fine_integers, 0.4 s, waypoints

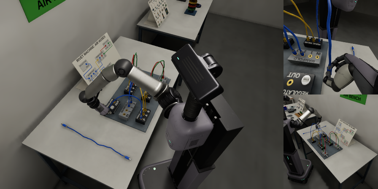R 373 -348 117, -34 -46 -82, -46 84 -28, 2, tips 15 28 90, 15 49 92, 6 37 53, -8 36 47. Base. Camera 417 399 1118, -21 -62 -76, -96 28 4
37343,-34823,11737,5496,-25781,5473,235,1463,2810,9045,1549,4891,9222,571,3719,5306,-825,3609,4684,0,0,0

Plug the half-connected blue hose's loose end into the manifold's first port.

29878,-34374,11852,9368,-20764,5363,0,1864,5313,7171,2166,2458,7040,573,3727,5306,-823,3612,4676,-2,20,0
